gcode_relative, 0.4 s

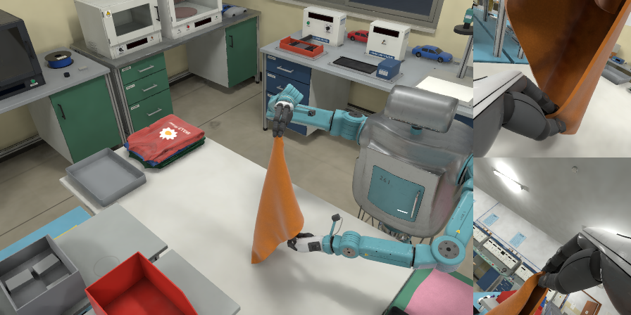R 562 -235 551, 78 37 -50, 45 22 86, 0, tips 16 40 125, 20 54 125, 5 54 126. L 529 -187 109, -28 -84 -47, -95 32 0, 0, tips 15 -36 125, 22 -48 125, 5 -48 125. Base. Camera 1332 373 1204, -56 -57 -60, -70 72 -4

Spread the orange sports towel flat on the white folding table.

T2 M100 (middle) 0.2 0.9 -0.4
